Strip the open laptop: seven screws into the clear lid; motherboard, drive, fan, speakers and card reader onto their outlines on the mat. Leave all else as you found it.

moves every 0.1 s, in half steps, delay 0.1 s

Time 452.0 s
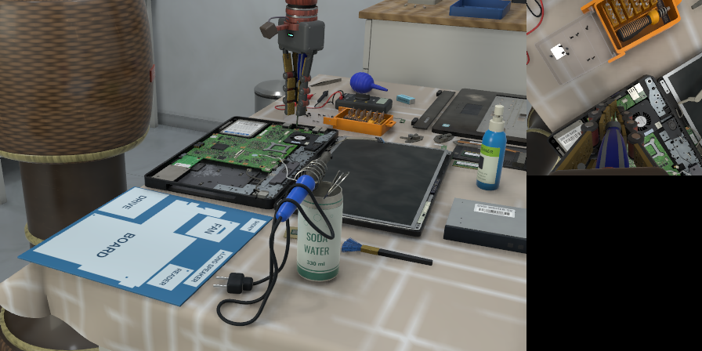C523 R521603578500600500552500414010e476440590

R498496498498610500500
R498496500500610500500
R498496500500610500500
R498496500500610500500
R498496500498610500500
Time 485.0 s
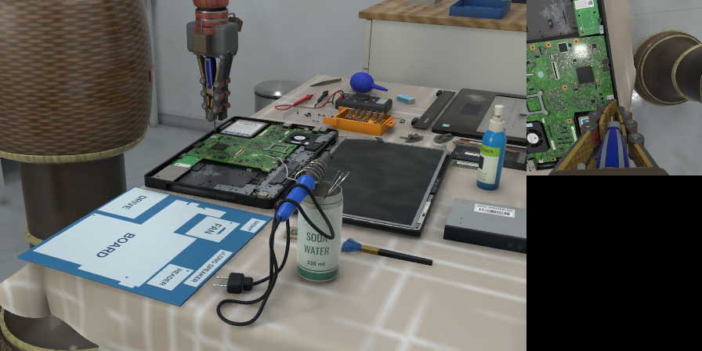C523 R478604569501600499412501548010e459433579

R494510504500492500500
R494510504500454502500
R494510504502418502500
R494510504502432502500
R494510504502468502500
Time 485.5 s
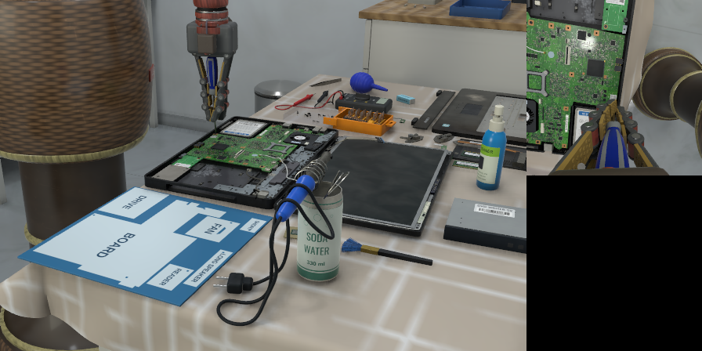C523 R478604569501600499401501515010e460433578

hold
hold
hold
hold
R496502502
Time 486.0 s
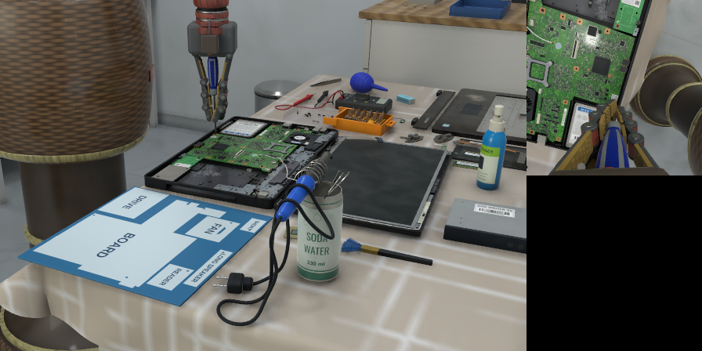C523 R478604569501600499400501508010e461432578

R496494502502508502500
R496494502500546500500
R498494502500582500500
R498496502500568500500
R498498500500530500500
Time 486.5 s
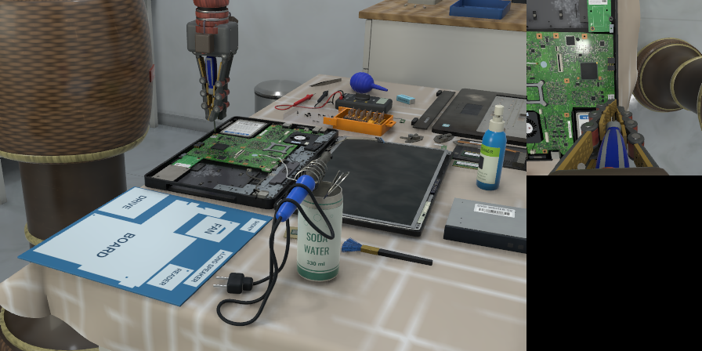C523 R478603569500600500410500543010e461432578

R498502500e510506497
hold
R498500502
R498500502
hold
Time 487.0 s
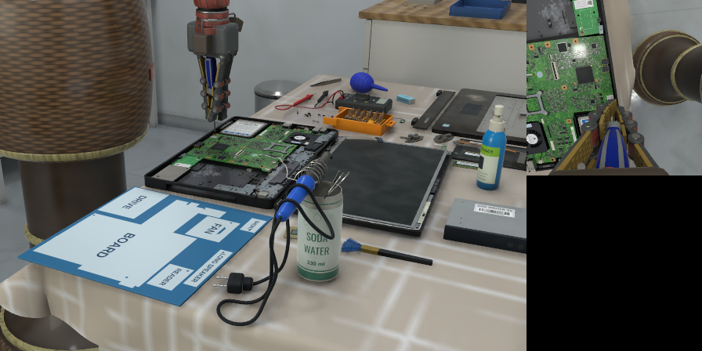C523 R478604569500600500412500548010e462432577

hold
R496504502
R496510504500492500500
R496510502500454500500
R496510502500418500500
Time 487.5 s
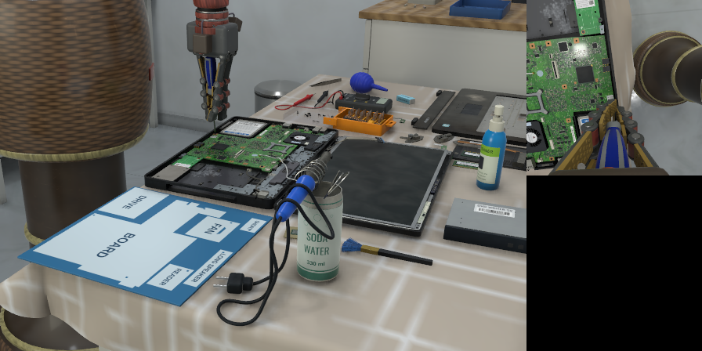C523 R478604569500600499408501538010e462432577

R496510502500430500500
Re529510488
hold
hold
hold
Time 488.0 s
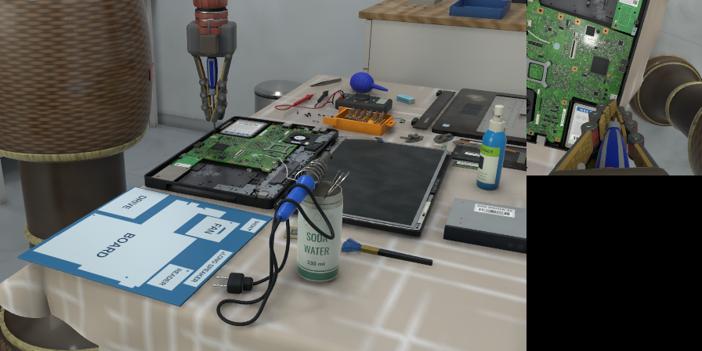C523 R478604569501600499400501509010e464432576

hold
hold
R498502502
R500494502500506500500
R500492502500544500500
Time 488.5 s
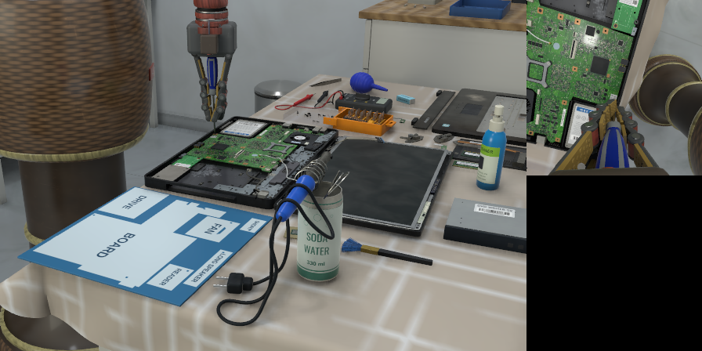C523 R478604569500600499400500509010e464432576

R498494502500580500500
R496498502500568500500
R498500500
R500500500
R498500502500500500500
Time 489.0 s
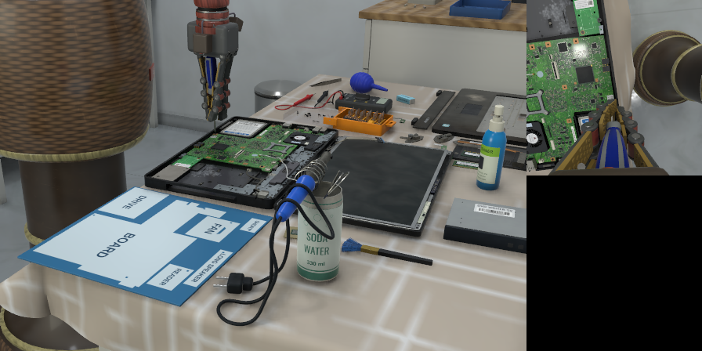C523 R478604569500600499412500548010e463432577

hold
hold
hold
hold
R498500502
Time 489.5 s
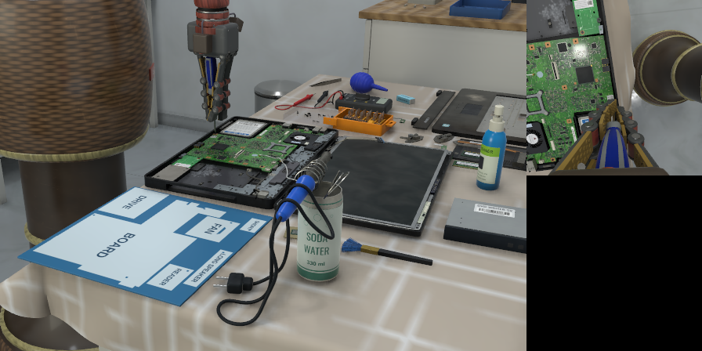C523 R478604569500600499413500548010e463432577

R496504502
R494508504500492500500
R496510504500452500500
R496510504500416500500
R496510504502430500500
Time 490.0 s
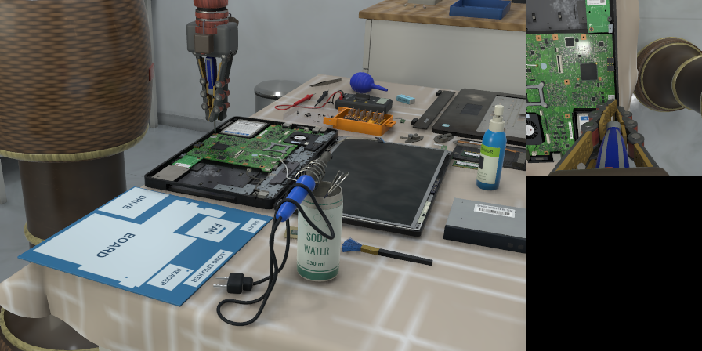C523 R478604569501600499402501522010e463432577

hold
hold
hold
R496506502
R496500502500490502500
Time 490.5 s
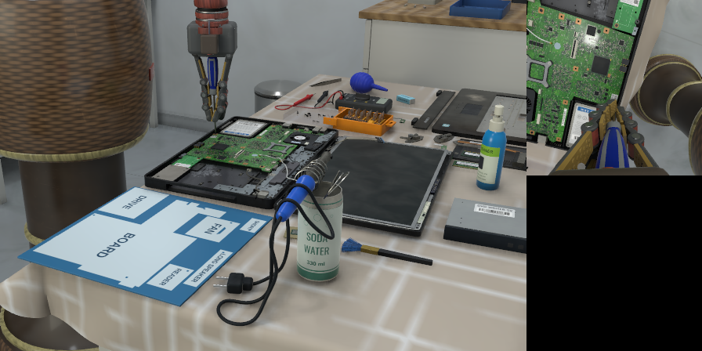C523 R478604569501600499400501509010e466431575

R498500502500452502500
R498500502500410502500
R498500502500386500500
R500498502502380500500
R500500502502380500500
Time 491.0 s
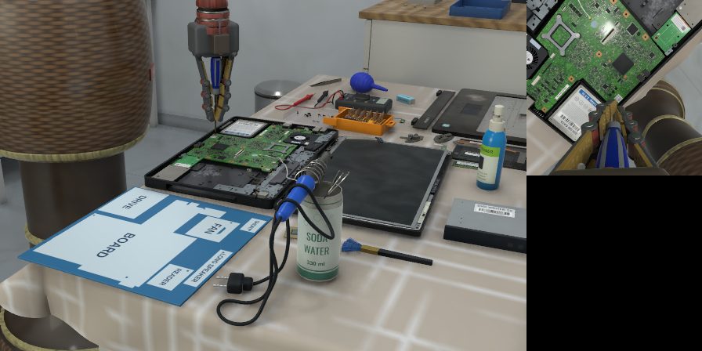C523 R478604569500600499413500450010e467431575

R500500502500380500500
R498498502500380500500
R498498502500380500500
R498498502500382500500
R498498504500382498500
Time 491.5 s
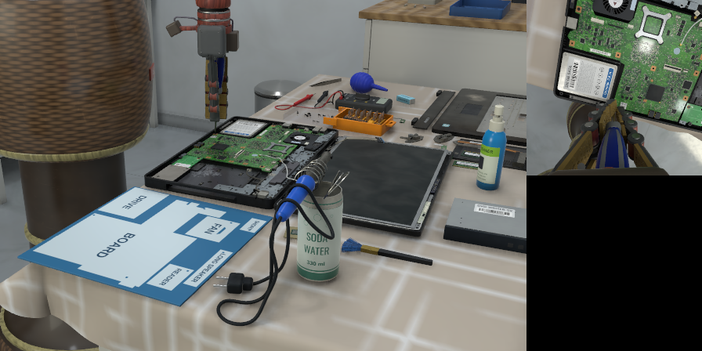C523 R479604569500600500500500400010e469431574

R498498504500382498500
R498498504500382500500
R498498502500384500500
R496498502500384500500
R496498502500384500500
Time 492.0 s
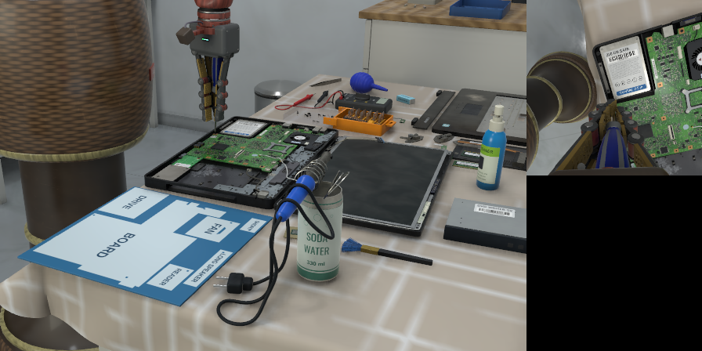C523 R478604569500600500591500458010e468431575

R496498502500382500500
R496498504500382500500
R496498502500390498500
R496498502500428498500
hold
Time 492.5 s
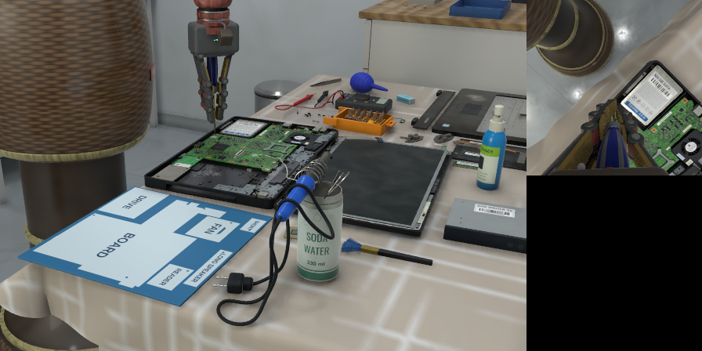C523 R478604569500600499589500545010e468431575

hold
hold
hold
R498498502500500500500
hold
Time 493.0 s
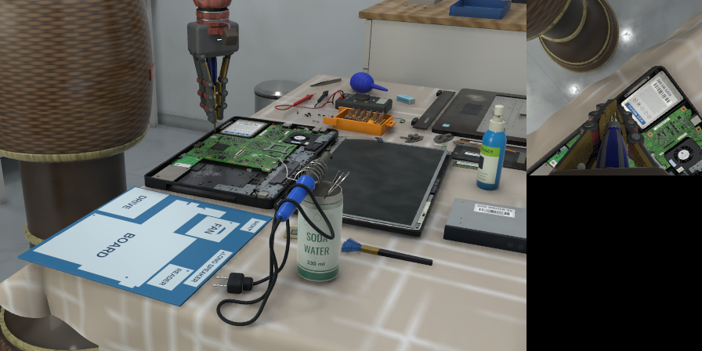C523 R478604569500600499587500549010e467431575

hold
R496496502
R498494502500508500500
R498494500500542500500
R500496500500582500500
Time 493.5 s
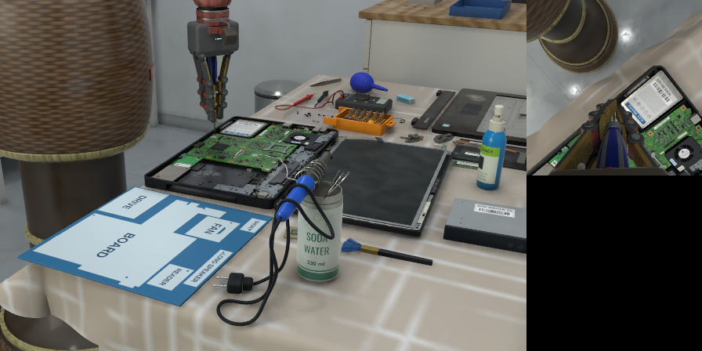C523 R478603570500600499589500545010e467431575

R500498500500606500500
R500498502500610500500
R500498502500608500500
R498498500498608500500
R498498500498610500500
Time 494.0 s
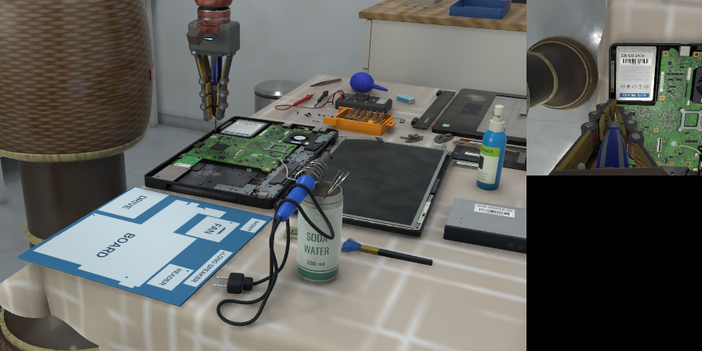C523 R479603569500600500590500457010e468431575

R498498500500610500500
R498498500500608500500
R498498500500608500500
R498498500500610500500
R498496500500610500500
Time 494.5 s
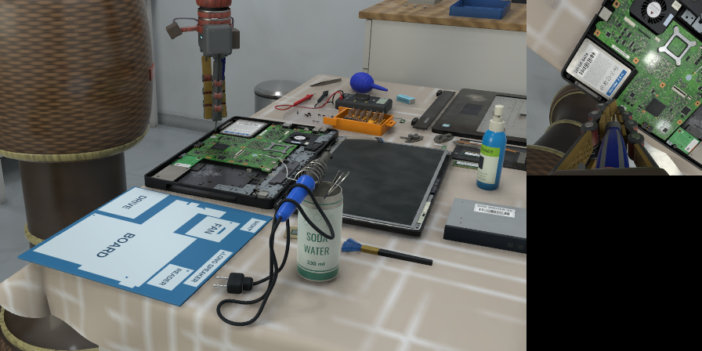C523 R479603569500600500516500401010e468431575

R496498500500608500500
R496498500498608500500
R496498500498610500500
R496496502500610500500
R498496500500610498500
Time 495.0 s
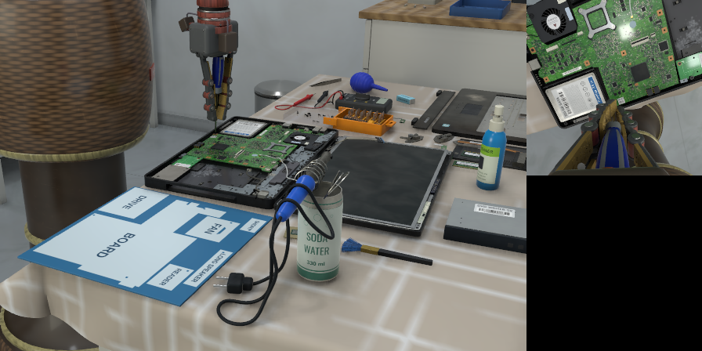C523 R478603569500600500428500431010e467431575

R498498500500608500500
R494498500500608500500
R494498502500610500500
R496498502500610500500
R498496504500608500500
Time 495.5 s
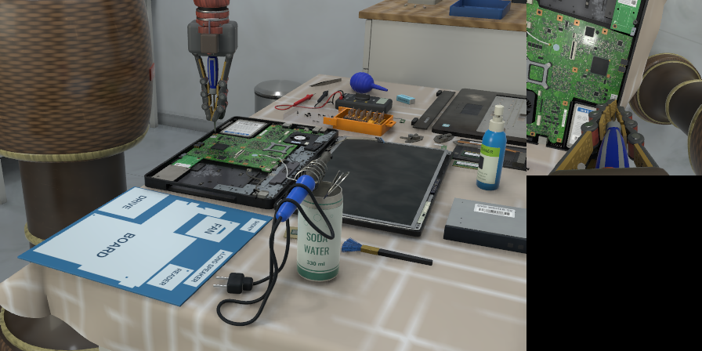C523 R478604569500600500405500530010e468431574

R498496502498608500500
R498498502498610500500
R498500504500610500500
R498498504500602498500e496502504
R496498502500566498500e502502502
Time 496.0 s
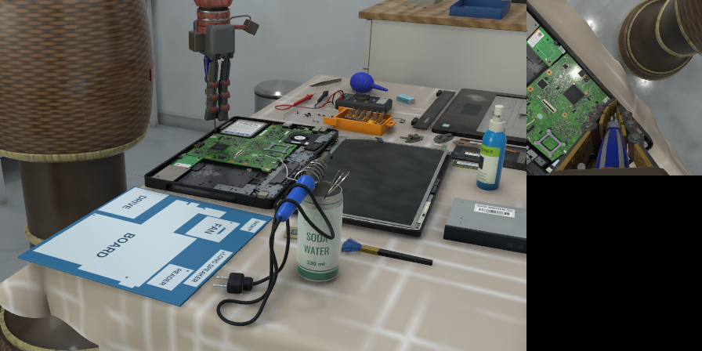C523 R478603569500600500469500595010e468431574

R496500502e506504498
R498502502500504500500
R496502502500492500500
R496500502500454500500
R496500502500410500500
